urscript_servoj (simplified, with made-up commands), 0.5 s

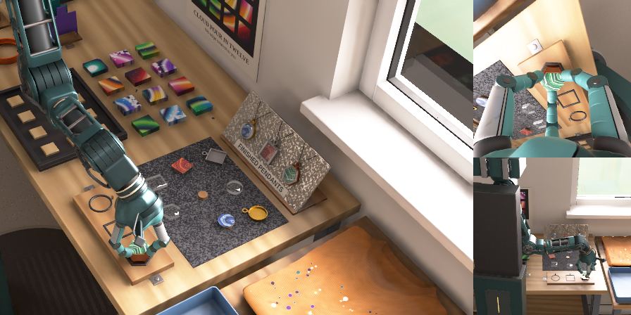R joints 83 11 91 23 -68 145, 171 -414 51, 0 0 -100, -65 76 0, 34, tips 0 -24 152, 22 13 152, -22 12 152. Torso joints 759. Base. Camera -185 -1383 1300, 36 62 -69, 90 -44 7
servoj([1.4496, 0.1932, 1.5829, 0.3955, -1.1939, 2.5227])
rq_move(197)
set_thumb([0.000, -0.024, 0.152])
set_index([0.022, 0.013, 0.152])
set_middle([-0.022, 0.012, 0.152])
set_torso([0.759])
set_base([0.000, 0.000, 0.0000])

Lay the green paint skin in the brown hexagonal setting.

servoj([1.4477, 0.1852, 1.5520, 0.4003, -1.1575, 2.5073])
rq_move(224)
set_thumb([0.000, -0.021, 0.151])
set_index([0.019, 0.011, 0.151])
set_middle([-0.018, 0.010, 0.151])
set_base([0.000, 0.000, 0.0006])
